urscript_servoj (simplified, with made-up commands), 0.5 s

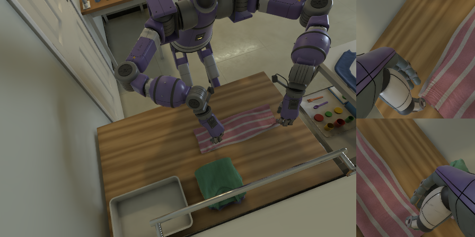R joints 114 49 -86 102 68 -64 33, 566 -152 79, -13 -6 -99, 91 39 -14, 24, tips 15 27 125, 21 67 125, 4 66 126, -13 67 122. L joints 128 41 -106 88 85 -57 24, 593 157 69, -22 11 -97, -87 42 25, 26, tips 15 -27 124, 21 -67 125, 4 -67 125, -13 -68 122. Torso joints 326. Base. Camera 901 -330 872, -50 6 -86, 32 94 -11
right: servoj([1.9933, 0.8558, -1.4996, 1.7873, 1.1905, -1.1164, 0.5844])
right: rq_move(190)
right: set_thumb([0.015, 0.027, 0.125])
right: set_index([0.021, 0.067, 0.125])
right: set_middle([0.004, 0.066, 0.126])
right: set_ring([-0.013, 0.067, 0.122])
left: servoj([2.2360, 0.7172, -1.8486, 1.5418, 1.4810, -0.9868, 0.4210])
left: rq_move(187)
left: set_thumb([0.015, -0.027, 0.124])
left: set_index([0.021, -0.067, 0.125])
left: set_middle([0.004, -0.067, 0.125])
left: set_ring([-0.013, -0.068, 0.122])
set_torso([0.326])
set_base([0.000, 0.000, 0.0000])

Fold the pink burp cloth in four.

right: servoj([1.9726, 0.8340, -1.4817, 1.8502, 1.2702, -1.0495, 0.3589])
right: rq_move(186)
right: set_thumb([0.015, 0.026, 0.125])
right: set_middle([0.004, 0.067, 0.125])
right: set_ring([-0.013, 0.068, 0.122])
left: servoj([2.1818, 0.7686, -1.7930, 1.5305, 1.6054, -0.9086, 0.0000])
left: rq_move(183)
left: set_thumb([0.015, -0.026, 0.124])
left: set_index([0.021, -0.068, 0.125])
left: set_middle([0.004, -0.068, 0.125])
left: set_ring([-0.013, -0.069, 0.122])
set_torso([0.328])
